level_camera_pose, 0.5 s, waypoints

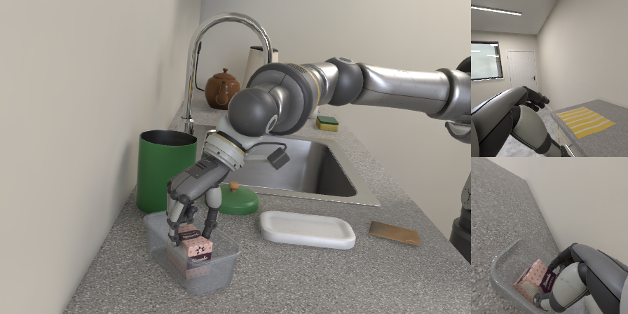R -26 325 631, 0 100 0, -80 0 -60, 25, tips 13 13 104, 13 65 106, 5 36 62, -8 34 55, -18 32 50. L 669 71 728, -70 67 -25, 5 39 92, 81, tips 13 10 103, 18 -89 104, 3 -90 105, -11 -90 102, -24 -88 86. Camera 1290, 3 30 95, 99 -12 0
R493581408500600500420500440025t500500500i500500500m500500500r500500500l500500500 L667518432430567475505539592081t500500500i500500500m500500500r500500500l500500500

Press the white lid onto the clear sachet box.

R495567409500600500420500440042t500487500i500514500m500500501r500500499
